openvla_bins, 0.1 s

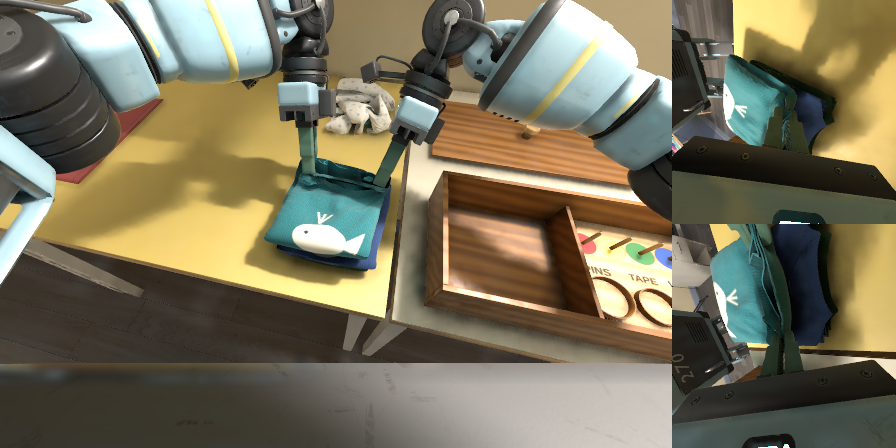R 76 -77 421, -36 81 46, 19 -42 89, 5. L -44 -101 433, 2 90 43, 19 -43 89, 6. Base. Head 0 58. Camera 394, 0 -53 -85

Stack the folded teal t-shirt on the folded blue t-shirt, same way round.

128 128 128 129 128 128 0 128 128 128 129 128 128 15 128 128 128 128 128
